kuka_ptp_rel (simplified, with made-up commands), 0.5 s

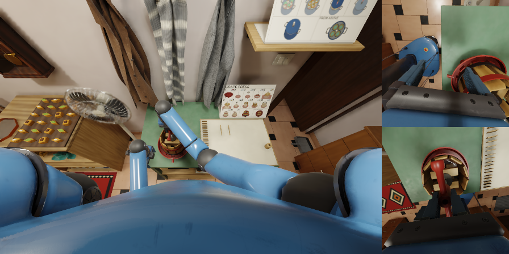R joints -42 29 78 0 -107 -138, 473 132 283, 0 0 -100, -1 -100 0, 28. L joints 11 -18 117 0 -98 -110, 318 260 175, 1 0 -100, 99 -17 1, 94. Torso joints 842. Base. Head 0 61. Camera 97 0 990, 49 0 -87, 0 -100 0

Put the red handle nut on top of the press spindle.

R: PTP_REL {A1 0.23, A2 -0.89, A3 -7.37, A4 0.42, A5 8.41, A6 1.35}
R: GRIP(16.3)
